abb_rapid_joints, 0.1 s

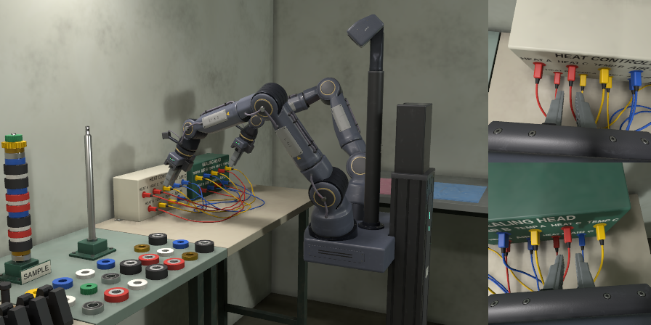R joints -7 29 0 86 -33 41 22, 618 -208 131, 50 0 -87, 0 -100 0, 17. L joints 5 27 6 84 -31 41 13, 622 270 131, 50 0 -87, -1 -100 0, 17. Torso joints 379. Base. Camera -506 1948 526, 44 -88 -16, -90 -45 0
T_ROB_R: MoveAbsJ [-7.0,28.7,0.1,85.7,-33.3,40.9,22.5], vmax, fine, tool0;
T_ROB_R: g_MoveTo 16.9;
T_ROB_L: MoveAbsJ [4.8,27.5,6.2,83.6,-31.1,41.4,12.5], vmax, fine, tool0;
T_ROB_L: g_MoveTo 16.9;
Set_torso [378.5];
Set_base [0.0,0.0,0.0];

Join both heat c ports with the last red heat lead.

T_ROB_R: MoveAbsJ [-8.1,20.1,0.4,92.2,-32.7,43.5,22.3], vmax, fine, tool0;
T_ROB_R: g_MoveTo 56.9;
T_ROB_L: MoveAbsJ [5.5,18.8,7.1,89.8,-29.3,43.6,11.0], vmax, fine, tool0;
T_ROB_L: g_MoveTo 56.9;
Set_base [0.1,0.0,0.0];
